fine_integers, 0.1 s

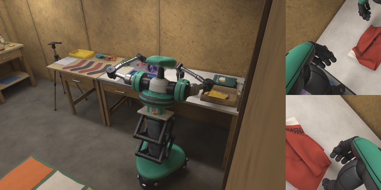R 511 -24 105, -1 0 -100, 98 17 -1, 48, tips 15 15 124, 21 78 125, 4 79 125, -12 79 122, -28 81 109. L 455 249 201, 14 -10 -99, -81 56 -17, 52, tips 15 -13 124, 21 -80 125, 4 -81 125, -12 -81 122, -28 -82 109. Base. Camera -1386 -655 1164, 74 42 -53, 46 -88 -5
51104,-2351,10481,-20100,-23985,71,4797,1487,1545,12411,2117,7827,12529,380,7857,12547,-1237,7913,12157,-2756,8067,10926,45455,24910,20076,-14200,27019,-2318,5193,1537,-1345,12416,2113,-8018,12520,379,-8059,12480,-1219,-8060,12187,-2793,-8247,10949,0,0,0

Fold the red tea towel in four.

52064,712,9673,-20205,-23895,62,5356,1497,1244,12407,2114,8095,12526,384,8117,12540,-1235,8155,12154,-2785,8330,10925,45466,24942,20059,-14201,27026,-2327,5223,1540,-1326,12415,2111,-8034,12521,382,-8064,12476,-1217,-8077,12189,-2746,-8179,10945,0,5,0
